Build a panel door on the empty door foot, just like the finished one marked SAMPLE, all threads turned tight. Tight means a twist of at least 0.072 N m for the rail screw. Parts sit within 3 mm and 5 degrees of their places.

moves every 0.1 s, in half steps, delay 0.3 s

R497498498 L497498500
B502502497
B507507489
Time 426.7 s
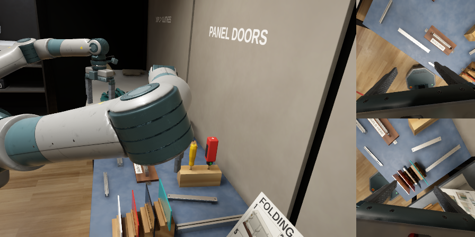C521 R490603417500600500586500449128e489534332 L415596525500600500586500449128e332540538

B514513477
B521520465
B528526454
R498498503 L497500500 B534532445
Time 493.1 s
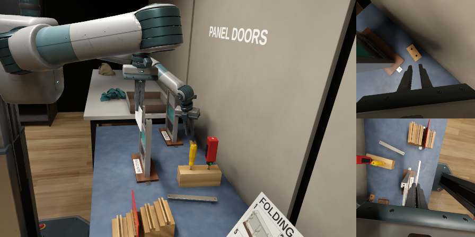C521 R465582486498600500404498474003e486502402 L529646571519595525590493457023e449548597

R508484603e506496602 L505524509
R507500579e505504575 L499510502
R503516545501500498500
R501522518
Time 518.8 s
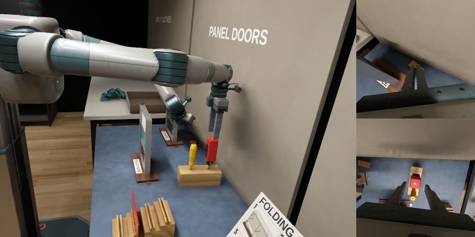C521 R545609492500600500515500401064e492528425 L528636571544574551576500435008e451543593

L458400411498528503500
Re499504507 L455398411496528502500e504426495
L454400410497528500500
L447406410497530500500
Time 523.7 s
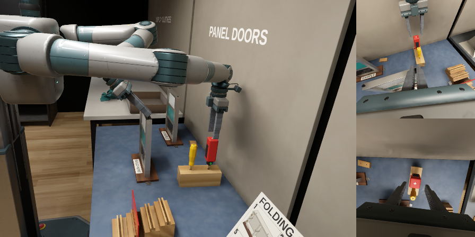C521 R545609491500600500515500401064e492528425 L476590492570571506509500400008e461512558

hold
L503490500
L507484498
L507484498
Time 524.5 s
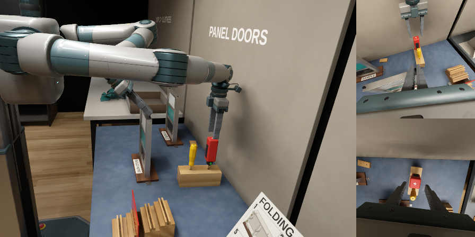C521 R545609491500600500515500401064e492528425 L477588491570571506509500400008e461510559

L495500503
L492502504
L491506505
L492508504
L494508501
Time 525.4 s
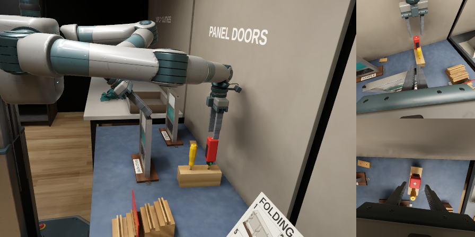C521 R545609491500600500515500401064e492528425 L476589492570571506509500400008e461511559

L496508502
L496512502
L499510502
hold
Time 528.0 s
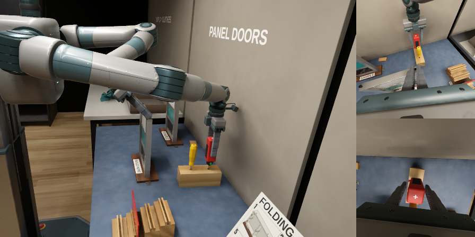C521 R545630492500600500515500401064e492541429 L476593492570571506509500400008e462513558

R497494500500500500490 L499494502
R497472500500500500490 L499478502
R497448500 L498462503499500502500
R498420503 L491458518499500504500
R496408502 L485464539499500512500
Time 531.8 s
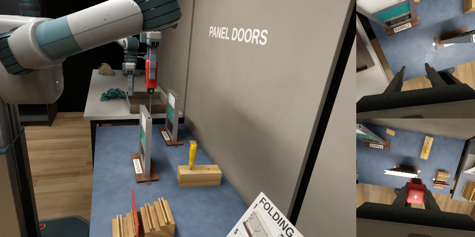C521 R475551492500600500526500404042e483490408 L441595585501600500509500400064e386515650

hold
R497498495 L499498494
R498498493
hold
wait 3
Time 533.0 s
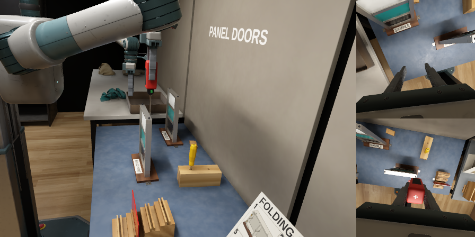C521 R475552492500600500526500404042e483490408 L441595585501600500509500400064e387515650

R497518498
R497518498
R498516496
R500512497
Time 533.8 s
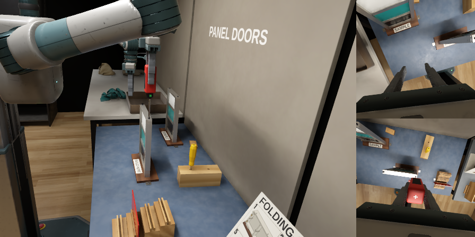C521 R475556491500600500526500404042e484493407 L441595585501600500509500400064e387515650

hold
hold
R498510496
R498510496
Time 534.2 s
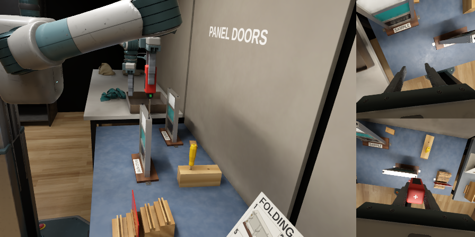C521 R475556491500600500526500404042e484493407 L441595585501600500509500400064e387515650

hold
R498510496
hold
R498510496
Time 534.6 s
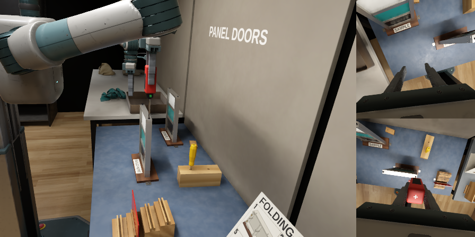C521 R475556491500600500526500404042e484494407 L441595585501600500509500400064e387515650

hold
R498510496
hold
R498512496
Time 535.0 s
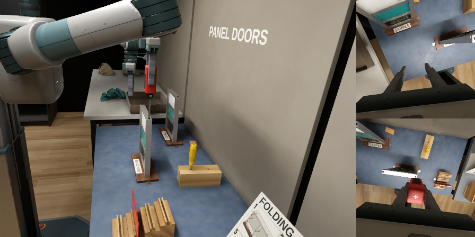C521 R475556491500600500526500404042e484494407 L441595585501600500509500400064e387515650

hold
R498510496
hold
hold
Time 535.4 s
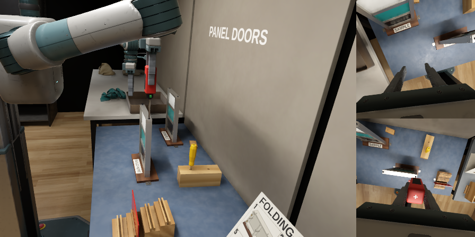C521 R475556491500600500526500404042e484494407 L441595585501600500509500400064e387515650

R498510496
hold
R498512496
hold
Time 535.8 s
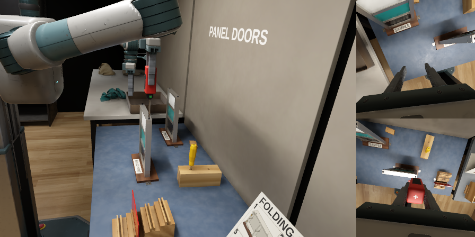C521 R475557491500600500526500404042e484494407 L441595585501600500509500400064e387515650

hold
hold
hold
hold
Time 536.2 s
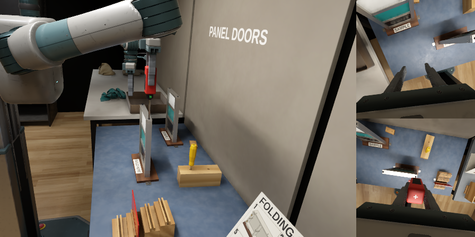C521 R475557491500600500527500404042e484494407 L441595585501600500509500400064e387515650

hold
hold
hold
hold
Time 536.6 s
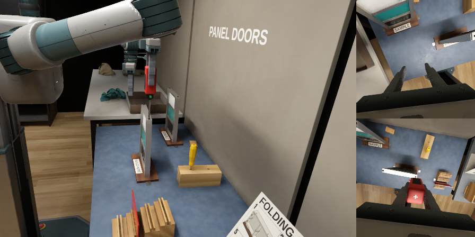C521 R475557491500600500527500404042e485494407 L441595585501600500509500400064e387515650

hold
hold
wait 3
R498504499500494500500
R497498498502484501500
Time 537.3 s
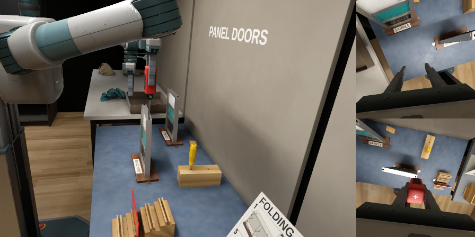C521 R475557491500600500529500404042e485494407 L441595585501600500509500400064e387515650

R498496496502476501500
R497492498502476501500
R497476498500482500500
R496458502500492500500
R493450515501500498500
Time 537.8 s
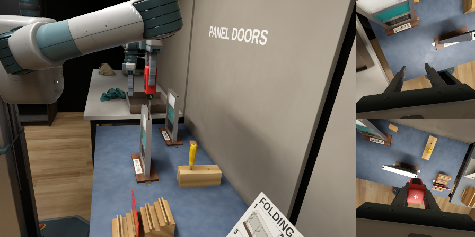C521 R475557491499600500539500408042e485496407 L441595585501600500509500400064e387515650

R488458534500506500500
R481470566500510500500e503470571
R474480597500512500500e505468601
R470486616501514498500e503472619
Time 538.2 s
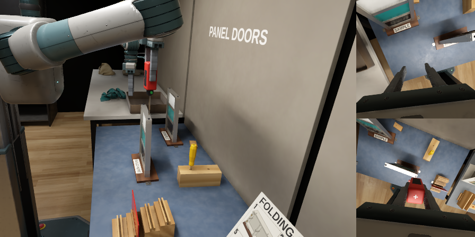C521 R474551493499600501543501410042e484492410 L441595585501600500509500400064e387515650

R466490624501516498500e499478627
R466492624501516498500e494482627
R466494621502516501500e488486625
R470500609503514500500e486492611
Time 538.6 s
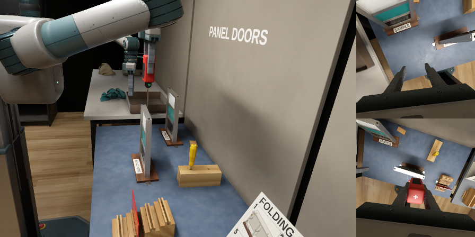C521 R471548507499600500537500407042e485487424 L441595585501600500509500400064e387515650

R477508591503512500500e487500594
R484516559501508498500
R491522528501506498500
R495516506
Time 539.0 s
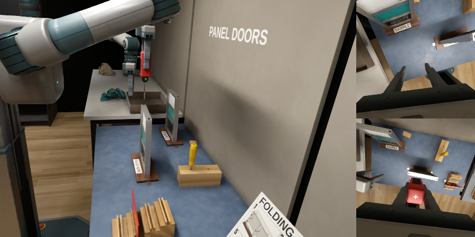C521 R465547531499600500527500404042e482484450 L441595585501600500509500400064e387515650

R497508498
R498500496502500501500
hold
R498496499
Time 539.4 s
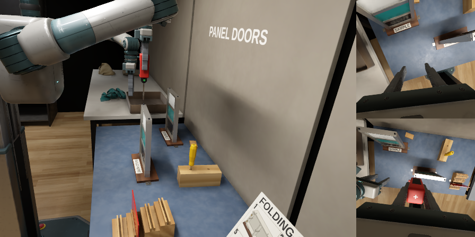C521 R463551537500600500524500403042e482485454 L441595585501600500509500400064e387515649

hold
hold
hold
hold
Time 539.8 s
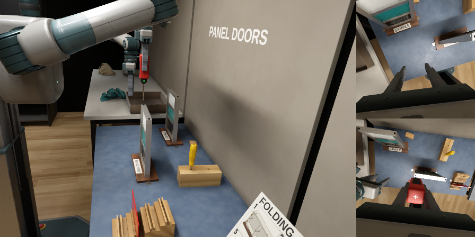C521 R463551537499600501524501403042e482486454 L441595585501600500509500400064e387515650

R498502496
R501514498498500499500
R500524500
R500526500
R498522499
R498518496
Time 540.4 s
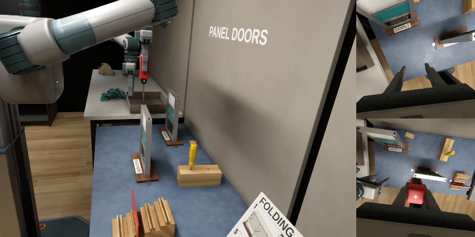C521 R463552537499600500524501403042e482486454 L441595585501600500509500400064e387515650

R498518496
R498516496
R501512496
hold
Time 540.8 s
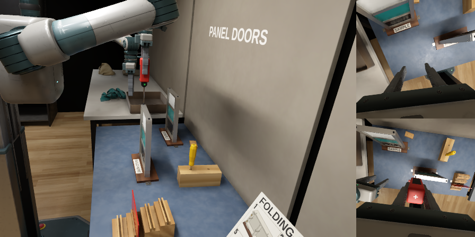C521 R464556538500600500524500403042e483488455 L441595585501600500509500400064e387515650

hold
hold
R498510496
hold
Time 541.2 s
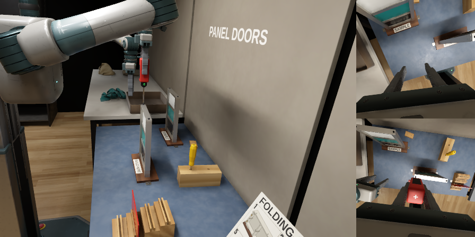C521 R463556538499600500524500403042e483488455 L441595585501600500509500400064e387515650

hold
R500510497
hold
hold
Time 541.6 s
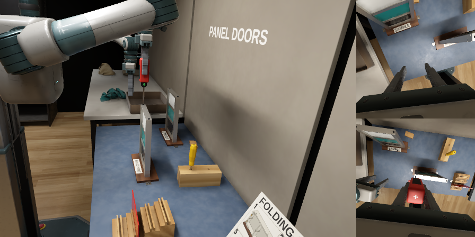C521 R463556538499600500524500403042e483489455 L441595585501600500509500400064e387515650

R498510496
hold
R498512496
R497510495
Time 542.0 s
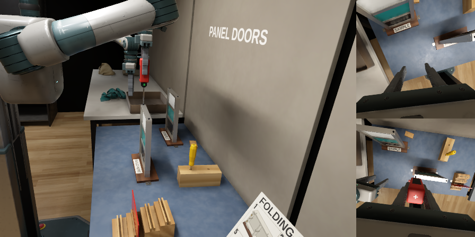C521 R463556538499600500524500403042e483489455 L441595585501600500509500400064e387515650

hold
R497510495
R498510493
R498510493
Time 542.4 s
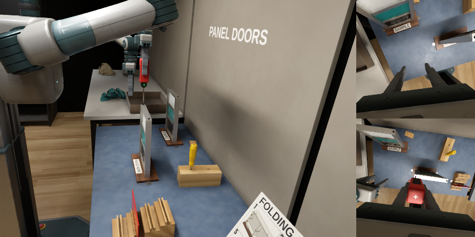C521 R463556538500600500524500403042e483489455 L441595585501600500509500400064e387515650

R497510495
R497510495
R497510495
hold
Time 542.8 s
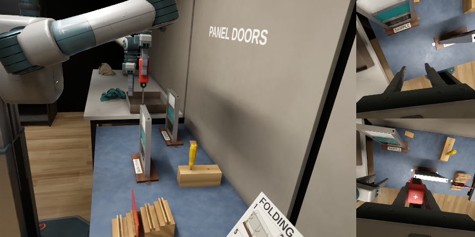C521 R463556537500600500524501403042e483489454 L441595585501600500509500400064e387515650

R498510493
hold
hold
R498512496
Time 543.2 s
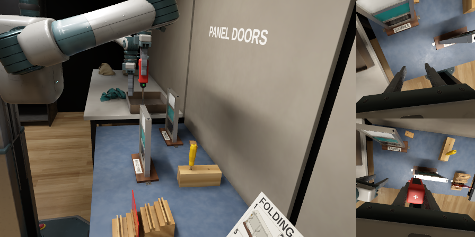C521 R462557537500600500524500403042e483489454 L441595585501600500509500400064e387515650

R498510496
hold
hold
hold
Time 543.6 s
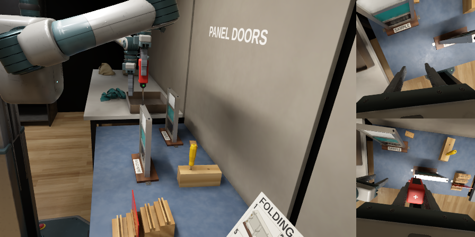C521 R462557537500600501524501403042e483489454 L441595585501600500509500400064e387515650

hold
hold
hold
hold
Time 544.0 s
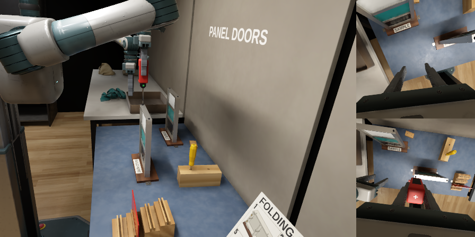C521 R462557537500600501524501403042e483489454 L441595585501600500509500400064e387515650

R499512494
hold
hold
hold
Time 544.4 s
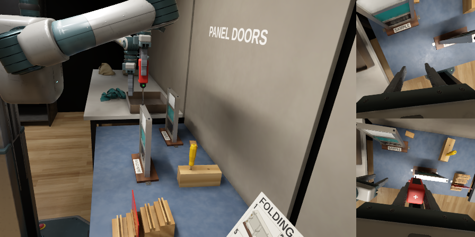C521 R462557537500600500526500403042e483489454 L441595585501600500509500400064e387515650

R499504494499494502500
R499498494499484502500
R498496496497476500500
R497492495498476499500
R497476495498482499500
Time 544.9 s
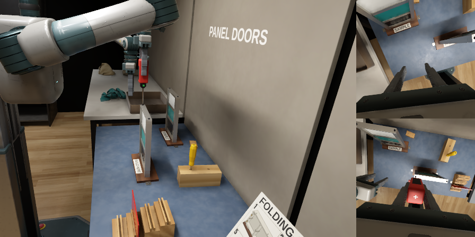C521 R462557537500600501529501404042e483489454 L441595585501600500509500400064e387515650

R501460493
R518468486500500500500
R540492478500504500500
R571522464500508500500
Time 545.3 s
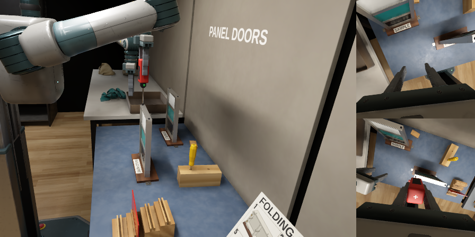C521 R463556537500600500540500408042e483490454 L441595585501600500509500400064e387515650

R593542453502510501500
R603556446502510501500e524548440
R606562446502510501500e522550443
R603562446500512500500e518550448
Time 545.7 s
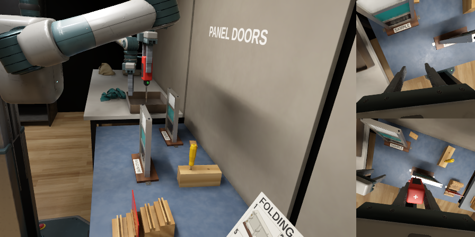C521 R471555533500600500539500408042e486492448 L441595585501600500509500400064e387515650

R602564445500512500500e517552452
R598564440500512500500e514550450
R596566436500512500500
R591566429501512498500
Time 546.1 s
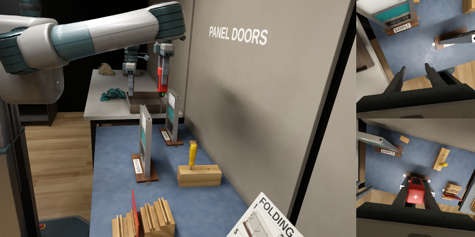C521 R490566524498600500532501405042e489501438 L441595585501600500509500400064e387515650

R587568426500510497500
R590566428500510497500
R593566433498510499500
R598566440498512499500
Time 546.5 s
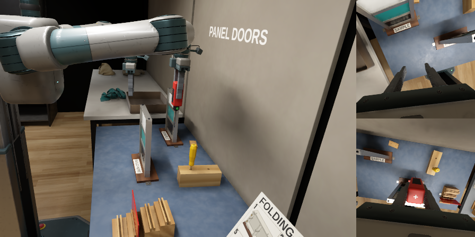C521 R508579513498600501525501403042e491510428 L441595585501600500509500400064e387515650

R601568442498512496500
R600570444498512496500
R596568446500510497500
R584562454500508497500
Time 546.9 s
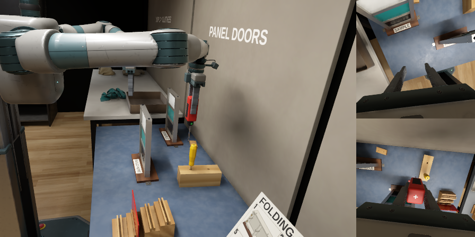C521 R525591502498600500519500402042e492518424 L441595585501600500509500400064e387515650

R567556464
R540544478
R517534488
R502518497
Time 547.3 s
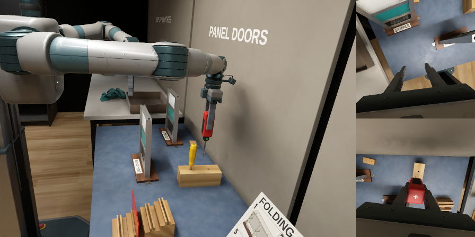C521 R542604493499600500513500401042e492526425 L441595585501600500509500400064e387515650

hold
hold
hold
hold
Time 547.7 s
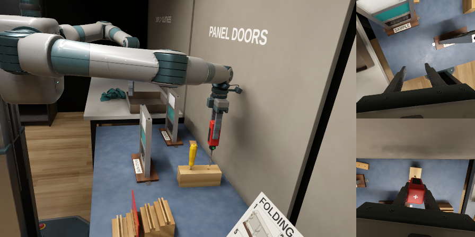C521 R546610491500600499513499401042e492529426 L441595585501600500509500400064e387515650

hold
R497494500
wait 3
R496512499502500501500
R494528501
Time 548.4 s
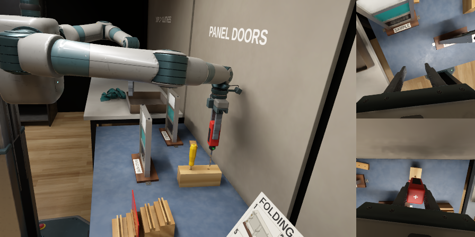C521 R546610492500600499513499401042e492529426 L441595585501600500509500400064e387515650

R493546499502500501500
R496554499
R497566498
R497572498
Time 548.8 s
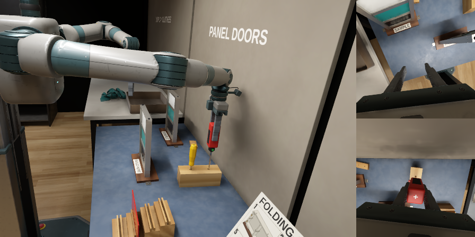C521 R545615492499600500513500401042e492532426 L441595585501600500509500400064e387515650

R497564498
R498544499502500501522
R498522499
hold
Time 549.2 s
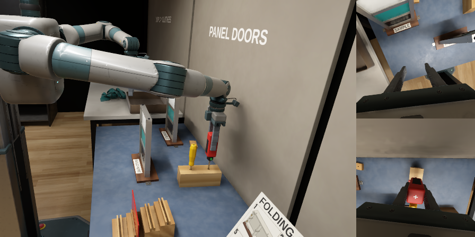C521 R545627492499600500513500401042e492539428 L441595585501600500509500400064e387515650

hold
R497494498e501494508
R497472498
R497444498
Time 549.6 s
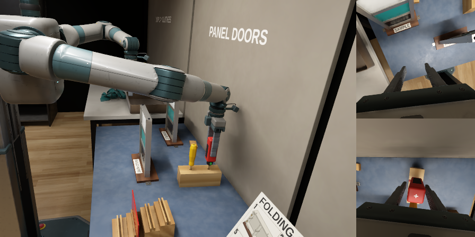C521 R545630492499600501513501401064e492541429 L441595585501600500509500400064e387515650

R498412496
R498390496
R498378496
R497380498500500500500
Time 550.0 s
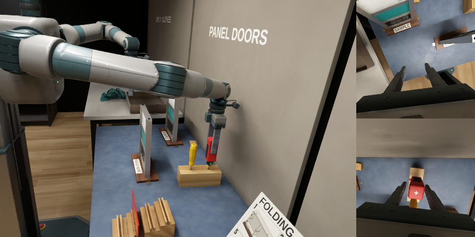C521 R545622492499600501513501401064e492536427 L441595585501600500509500400064e387515650

R498398499
R498424499
R497456498
R497480498
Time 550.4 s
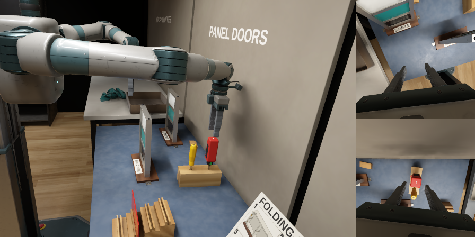C521 R545604492500600501513501401064e492527425 L441595585501600500509500400064e387515650

hold
hold
hold
hold
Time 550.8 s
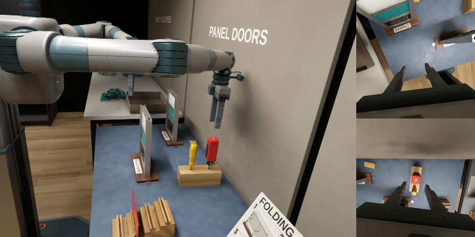C521 R545596492499600500513501401064e492522425 L441595585501600500509500400064e387515650

hold
hold
hold
hold
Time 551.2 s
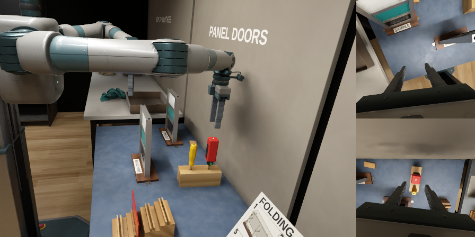C521 R545596492499600500513501401064e492522425 L441595585501600500509500400064e387515650

hold
hold
hold
hold
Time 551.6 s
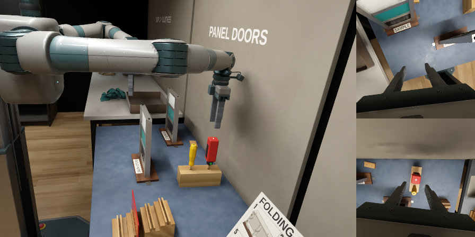C521 R545596492499600500513501401064e492522425 L441595585501600500509500400064e387515650

done
